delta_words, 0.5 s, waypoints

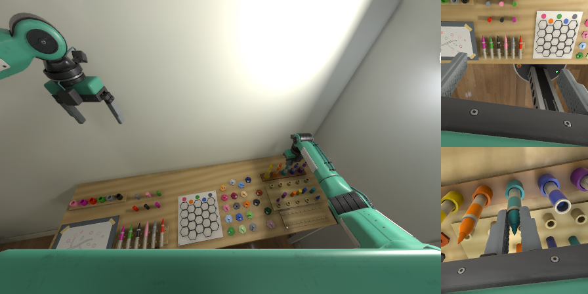R 418 781 535, 0 100 0, 99 0 17, 14. L -364 303 371, 0 100 0, 100 0 0, 110. Base. Head 0 49. Camera 901, 0 76 65, 100 0 0

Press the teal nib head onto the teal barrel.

R near 1 tipaway 0 open 16 L right 1 up 1 near 1 tipaway 0 B500500500
